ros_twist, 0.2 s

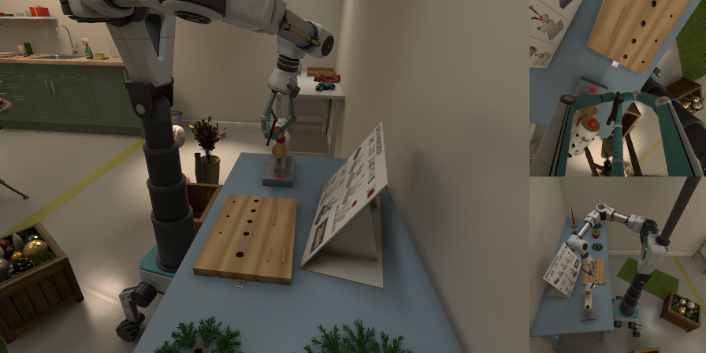R 406 2 201, -23 3 -97, -97 -13 22, 6, tips 0 -11 199, 7 4 198, -8 5 198. Base. Camera 649 -829 511, -26 85 -46, 95 30 1

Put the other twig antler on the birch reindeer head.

twist: {linear: {x: 0.075, y: 0.177, z: 0.138}, angular: {x: 0.02, y: 0.21, z: -0.03}}
gripper: {position: 0.000}
thumb: {thumb_x: 0.000, thumb_y: 0.000, thumb_z: 0.000}
index: {index_x: 0.000, index_y: 0.000, index_z: 0.000}
middle: {middle_x: 0.000, middle_y: -0.005, middle_z: 0.000}
cmd_vel: {linear: {x: 0.000, y: 0.000}, angular: {z: 0.00}}
